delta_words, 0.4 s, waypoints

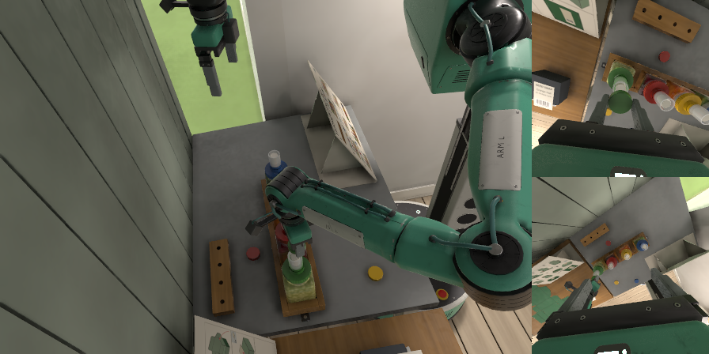R -147 450 691, 0 100 0, 23 0 97, 110. L -30 792 468, 0 100 0, -30 0 95, 42. Base. Camera 1062, -10 75 65, 99 13 0

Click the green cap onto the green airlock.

R right 1 L right 1 down 9 tipaway 0 close 10 B500500500
